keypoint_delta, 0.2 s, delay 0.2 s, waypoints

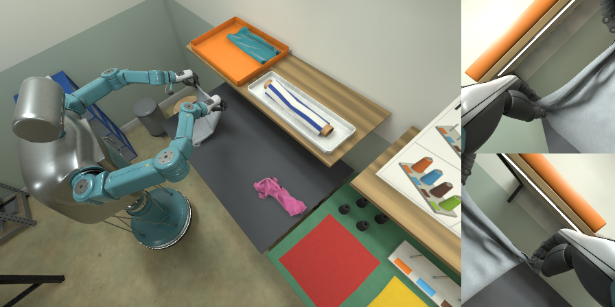R -154 812 729, 30 92 27, 68 -40 61, 0, tips 13 50 121, 22 51 124, 3 54 125. L -297 812 919, 34 92 20, -78 39 -48, 0, tips 14 -43 125, 22 -53 126, 4 -48 126. Base. Camera 1073, -11 86 50, 99 13 0

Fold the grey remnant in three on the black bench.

R507465505494503496494504496t507523486i498482490m501489494 L507465504491504497498501502t506464480i497526487m501512493 B499500500
